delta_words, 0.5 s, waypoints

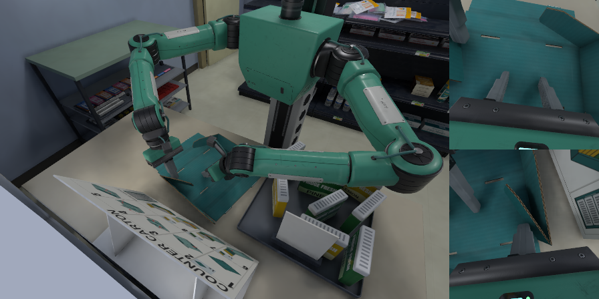R -173 585 455, 24 94 -25, -71 -1 -71, 0. L -49 599 492, -47 74 48, 72 0 70, 53. Base. Camera 617, 0 71 70, 100 1 0

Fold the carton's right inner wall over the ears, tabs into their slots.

R left 37 up 55 away 60 ccw 3 tipleft 1 L right 1 down 10 away 3 tipright 1 open 1 B500500500
